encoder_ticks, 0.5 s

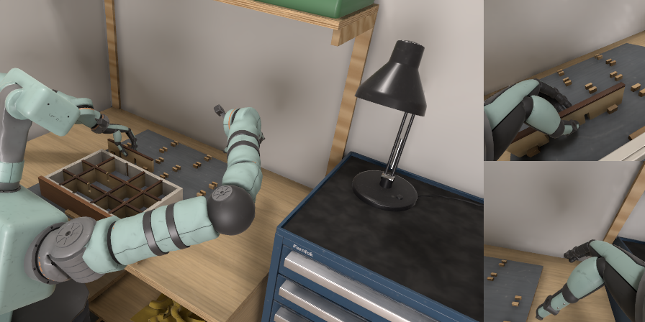R joints 133 84 -96 95 -97 56 -126, 670 -230 224, 15 53 -83, 96 -26 0, 81, tips 13 -11 103, 18 88 105, 3 90 106. L joints 125 81 -110 111 -112 32 -106, 623 173 62, 1 -49 -87, -100 -3 0, 22, tips 13 -22 105, 18 -57 105, 3 -57 105. Torso joints 90. Base. Camera -238 -817 839, 72 46 -52, 58 -81 8
3558,3007,950,3130,940,2686,616,81,13,-11,103,18,88,105,3,90,106,3466,2968,798,3310,769,2410,836,22,13,-22,105,18,-57,105,3,-57,105,90,0,0,2048

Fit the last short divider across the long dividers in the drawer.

3558,3007,950,3130,940,2686,616,81,12,-11,104,17,90,104,3,90,105,3465,2967,798,3310,767,2410,839,8,13,-30,105,18,-49,106,3,-49,106,90,0,0,2048
